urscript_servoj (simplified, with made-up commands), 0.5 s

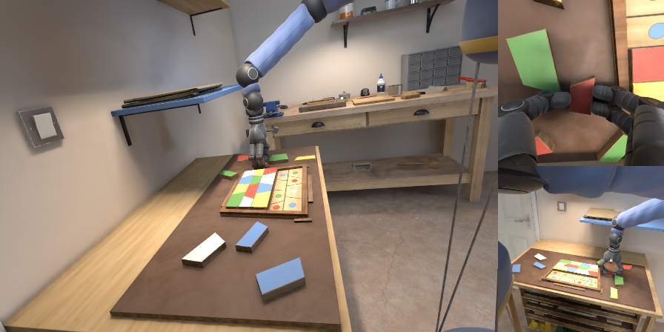R joints 78 73 -110 98 -59 -8 50, 597 -614 30, 0 0 -100, 44 90 0, 32, tips 0 -28 158, 15 27 160, -15 27 160. Torso joints 904. Base. Camera 718 419 388, -6 -94 -32, -98 11 -16
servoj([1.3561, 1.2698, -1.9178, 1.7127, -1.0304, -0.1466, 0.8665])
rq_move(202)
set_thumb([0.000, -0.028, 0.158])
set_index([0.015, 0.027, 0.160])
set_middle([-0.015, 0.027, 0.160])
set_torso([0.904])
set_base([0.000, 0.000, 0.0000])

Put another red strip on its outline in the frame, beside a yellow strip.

servoj([1.3625, 1.2769, -1.9118, 1.7213, -1.0407, -0.1448, 0.8682])
rq_move(227)
set_thumb([0.000, -0.022, 0.156])
set_index([0.015, 0.022, 0.158])
set_middle([-0.015, 0.022, 0.158])
